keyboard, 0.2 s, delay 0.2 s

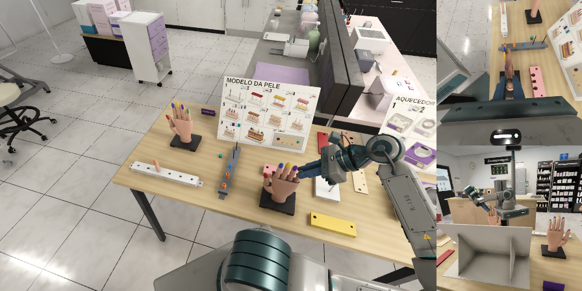R 267 555 396, -65 73 21, 28 -3 96, 14. Base. Head -25 47. Camera 763, 0 73 68, 100 0 0

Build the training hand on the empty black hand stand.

> z16
